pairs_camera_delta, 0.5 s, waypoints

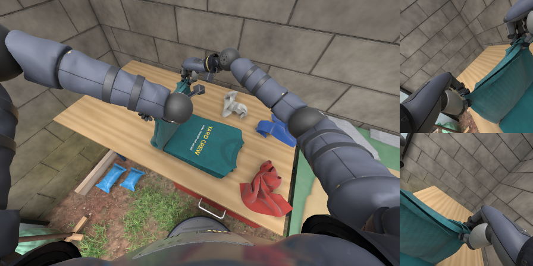R -62 -223 662, -35 37 86, -81 -58 -8, 2, tips 18 34 125, 23 52 126, 4 49 126, -13 47 122, -28 49 109. L -155 -66 551, -21 38 90, 69 71 -14, 0, tips 14 -38 124, 21 -54 127, 7 -52 127, -13 -47 121, -27 -49 109. Base. Head -5 55. Camera 1495, 0 -57 -82

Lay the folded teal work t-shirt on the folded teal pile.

R: position x=+41 y=+29 z=+9 rotation rx=+0.5 ry=-1.1 rz=+0.3 grip=-2 thumb thumb_x=+1 thumb_y=+34 thumb_z=-16 index index_x=-4 index_y=-22 index_z=-10 middle middle_x=+2 middle_y=-10 middle_z=-6 ring ring_x=+0 ring_y=+0 ring_z=+0 little little_x=+0 little_y=+0 little_z=+0 | L: position x=+41 y=+29 z=+9 rotation rx=-1.1 ry=+1.2 rz=+0.4 thumb thumb_x=+5 thumb_y=-32 thumb_z=-16 index index_x=-2 index_y=+22 index_z=-10 middle middle_x=-2 middle_y=+12 middle_z=-6 ring ring_x=+0 ring_y=+0 ring_z=+0 little little_x=+0 little_y=-1 little_z=+0 | base forward=+0 left=+0 turn_left=+0.0 | head pan=+0.1 tilt=+0.0
